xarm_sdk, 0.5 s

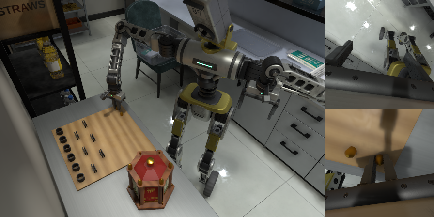R 223 -456 29, 0 1 -100, 4 -100 -1, 17. L 220 271 354, 0 0 -100, 0 -100 0, 110. Base. Camera 1013 260 1010, -64 -33 -69, -48 88 3
right.set_servo_cartesian([223.0, -456.5, 29.3, -179.7, 0.1, 2.2])
right.set_gripper_position(132)
left.set_servo_cartesian([220.4, 270.8, 354.3, 180.0, 0.0, 0.1])
left.set_gripper_position(850)
base.move(0.0, 0.0, 0.0)

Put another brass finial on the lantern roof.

right.set_servo_cartesian([227.6, -450.9, 52.3, -179.7, 0.1, 2.2])
right.set_gripper_position(0)
left.set_servo_cartesian([220.1, 270.7, 354.1, 180.0, 0.0, 0.1])
base.move(0.2, 0.0, 0.0)
